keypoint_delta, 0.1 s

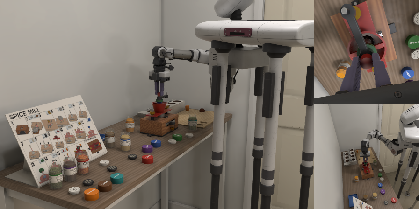R 11 404 1975, 0 100 0, 79 0 -61, 21. Base. Camera 620, 0 23 97, 100 0 0

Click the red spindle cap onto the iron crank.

R500506500517500487483500512
